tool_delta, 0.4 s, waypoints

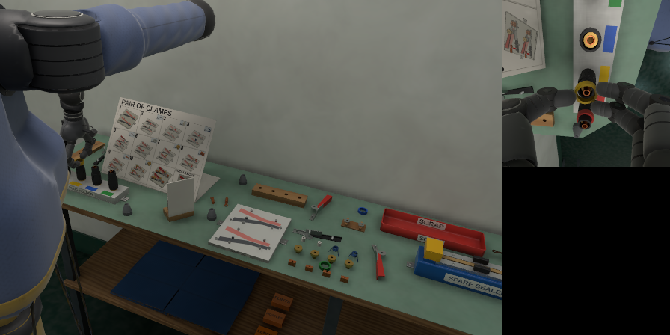R -576 762 1323, -8 99 7, -37 4 -93, 23, tips 0 -26 159, 15 22 160, -15 18 161. Base. Camera 863, 3 49 87, 100 -6 0

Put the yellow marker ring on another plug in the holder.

R500501502492500501485t500503499i500498499m500495498 B500500500
